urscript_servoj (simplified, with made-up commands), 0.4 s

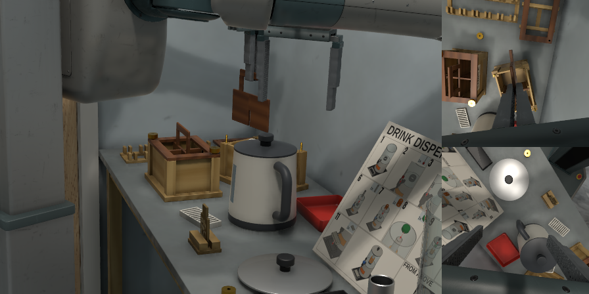R joints 83 43 -75 140 -86 100 -104, 406 -177 309, 0 0 -100, -35 94 0, 128. L joints 80 33 -76 86 81 -98 -47, 681 202 269, 0 0 -100, 99 -16 0, 5. Torso joints 776. Base. Camera -662 -1063 597, 67 69 -27, 72 -69 3
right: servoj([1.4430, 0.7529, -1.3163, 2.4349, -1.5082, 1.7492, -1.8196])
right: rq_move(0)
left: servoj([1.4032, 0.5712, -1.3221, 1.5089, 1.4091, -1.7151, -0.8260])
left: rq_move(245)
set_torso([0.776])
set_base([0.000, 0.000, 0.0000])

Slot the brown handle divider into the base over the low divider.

left: servoj([1.3795, 0.4725, -1.3239, 1.5498, 1.3924, -1.7238, -0.6230])
left: rq_move(254)
set_base([0.000, 0.000, -0.0004])
